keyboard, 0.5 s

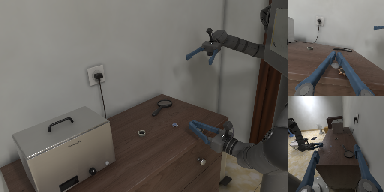R 271 324 1159, -66 28 -69, -73 -6 68, 124. L 170 512 807, -66 -12 74, 75 0 67, 3. Camera 553, -3 41 91, 100 8 0

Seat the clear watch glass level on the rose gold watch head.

L> d8 r3 w13 x3
